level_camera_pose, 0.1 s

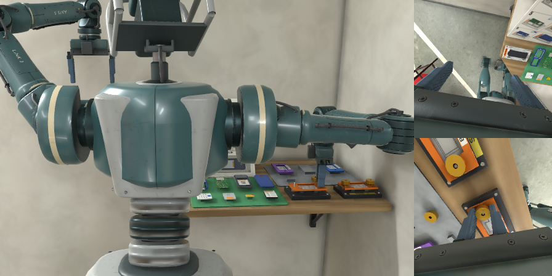R 362 416 1149, 0 100 0, -14 0 -99, 25. L -356 105 1205, 0 100 0, 100 0 4, 110. Base. Camera 1312, 0 23 97, 100 -1 0
R591604537500600500486500401025 L411526551500600500600500504110 B500500500

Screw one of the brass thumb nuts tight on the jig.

R591604538500600500444500417016
